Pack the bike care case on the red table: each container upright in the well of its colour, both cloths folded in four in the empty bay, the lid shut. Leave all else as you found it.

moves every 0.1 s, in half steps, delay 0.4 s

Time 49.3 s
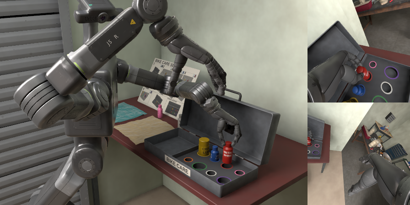C520 R526561446500600500600500503096t515488623i521606624m504606625r487607622l472604602e442557423 L571650549499598479400500502018t514470624i524437625m506436625r490457556l478458551e519617633

hold
L498506504498500500500
L496514504496500500500
L498516502
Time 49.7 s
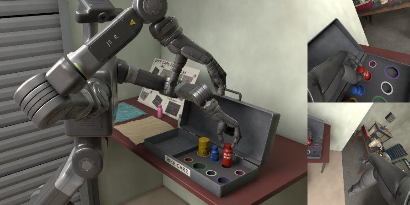C520 R526561445500600500600500503096t515488623i521606624m504606625r487607622l472604602e442558423 L571651549500598479400500502019t514471625i523438625m506437625r490457556l478458551e518618634

L500512502
L500512502e500502500
L498516502t502485496m501504499e500502502
L498518502
L500516502
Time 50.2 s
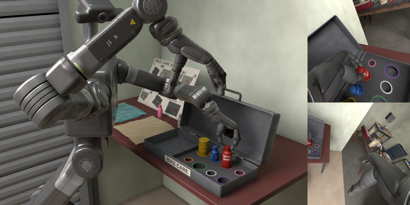C520 R526561446500600500600500503096t515488623i521606624m504606625r487607622l472604602e442558423 L571653549499597478400500502019t514471625i523438625m506437625r490457556l478458551e517620634

L500512502
L500508502
L500504502
hold
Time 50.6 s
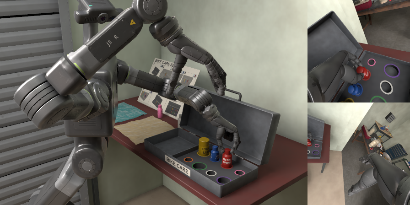C520 R526561445500600500600500503096t515488623i521606624m504606625r487607622l472604602e442558423 L571657549500597478400500502019t514471625i523438625m506437625r490457556l478458551e517620635

hold
Lt501489497i499507498m500504499
Lt500496499i500502499m500501499
Lt500501500i500499500m500499500
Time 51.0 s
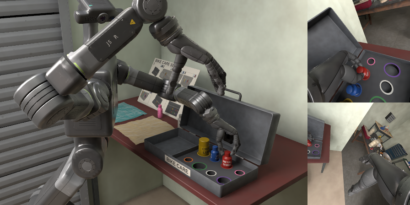C520 R525561445500600500600500503096t515488623i521606624m504606625r487607622l472604602e442558423 L571659549500597477400500502019t514471625i523438625m507436625r490457556l478458551e516621635

Lt500501500i500499500
Lt500502500i499498500m500498500
Lt500502500i500498500m500497500
Lt500506500i500494500m500494500r500501501l500501501
Lt500507500i500492500m500493500r500501502l501503503
Lt501505500r500502506l500501504
Lr500501504l500501503
Ll500500506
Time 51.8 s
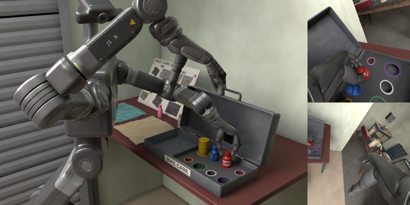C520 R526561446500600500600500503096t515488623i521606624m504606625r487607622l472604602e442558423 L571660549499597478400500502025t514474625i523434625m507433625r490457556l478458551e516622635

Lr500500502
Ll501500504
Lr500500502
Lr500500502
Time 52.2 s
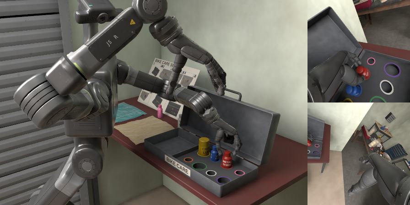C520 R526561445500600500600500503096t515488623i521606624m504606625r487607622l472604602e442558423 L571660549500597478400500502038t515480625i523427625m507427625r490459561l478460555e516622635

Lr500500502
Lr500500502
L498496502r500500502
L498476500
L496454504
L484432516498502500500
L470426536498506500500
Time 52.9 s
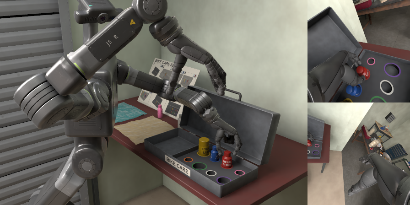C520 R526561445500600500600500503096t515488623i521606624m504606625r487607622l472604602e442558423 L571660549500597478400500502038t515480625i523427625m507427625r490459565l479461560e516622635

L456438560498508500500e484472568
L442460578496510500500e466480586
L436474586496510502500e452488596
L436482588496510502500e442490594
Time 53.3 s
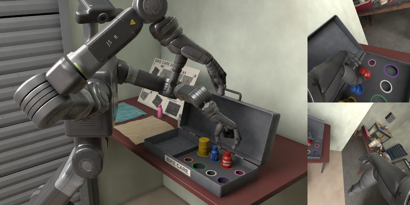C520 R526561445500600500600500503096t515488623i521606624m504606625r487607622l472604602e442558423 L570652550500597477400500502038t515480625i523427625m507427625r490459566l479461560e517619636

L436488590496510502500e430486596
L436490590496512502500
L436492590496512502500
L436494590496512502500
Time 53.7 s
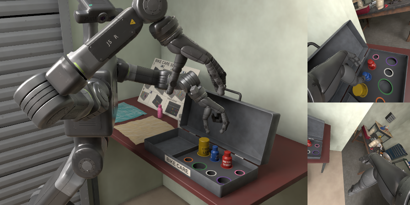C520 R525561446500600500600500503096t515488623i521606624m504606625r487607622l472604602e442558423 L558641565499597475400501509038t515480625i523427625m507427625r490459566l479461560e511614653

L438496590494514502500
L440496592494514502500
L440496592494514504500
L440498592494512504500
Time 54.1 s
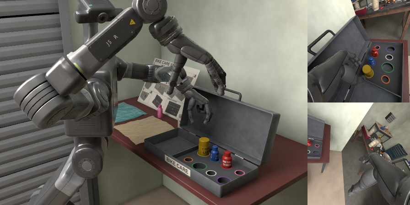C520 R525561446500600500600500503096t515488623i521606624m504606625r487607622l472604602e442558423 L546639581496596473401501516038t515480625i523427625m507427625r490459566l479461560e493610674

L442498592494510502500
L444500594
L454500596500498500500
L462502602504492500500e396424484
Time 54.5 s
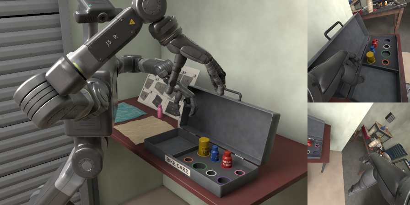C520 R525560446500600500600500503096t515488623i521606624m504606625r487607622l472604602e442558423 L531638603492595469404500527038t515480625i523427625m507427625r490459566l479461560e466599689

L476504604506484500500
L486504606508478500500
L492508608510472500500
L492510606510470500500
